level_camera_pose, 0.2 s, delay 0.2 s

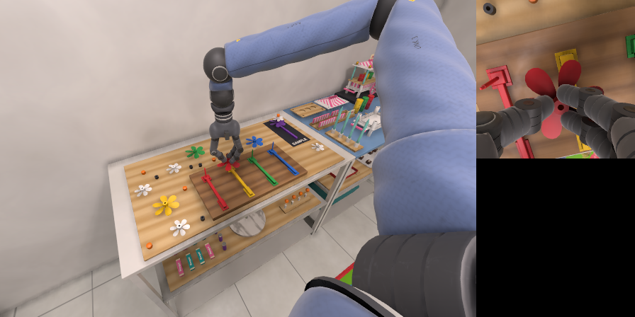R -46 524 599, 2 100 0, 97 -2 24, 4, tips 0 -13 177, 15 10 178, -15 17 178. Base. Head -28 41. Camera 659, 0 66 75, 100 0 0
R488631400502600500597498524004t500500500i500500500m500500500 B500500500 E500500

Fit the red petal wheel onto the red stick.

R469632390501600500595499530000t500507497i500496499m500496498
